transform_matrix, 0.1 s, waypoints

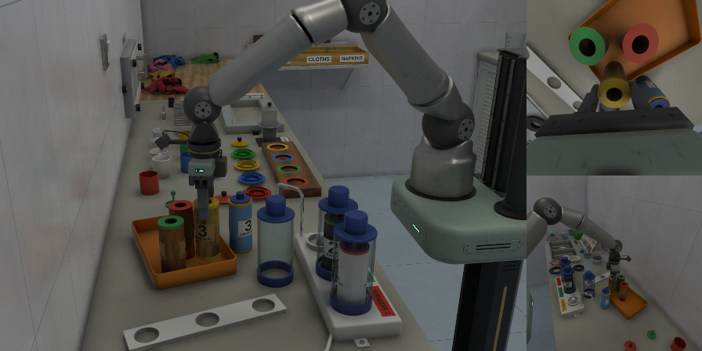R 605 96 145, 0 0 -100, -21 -98 0, 53. Base. Camera 635 1209 660, -12 -92 -37, -99 13 0
matrix: 0.977 -0.212 -0.001 0.605 -0.212 -0.977 -0.002 0.096 0.000 0.003 -1.000 0.145; gripper: 0.053
base: 0.000 0.000 0.000

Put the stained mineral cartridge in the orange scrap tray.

matrix: 0.976 -0.216 -0.003 0.606 -0.216 -0.976 -0.002 0.097 -0.002 0.002 -1.000 0.120; gripper: 0.044
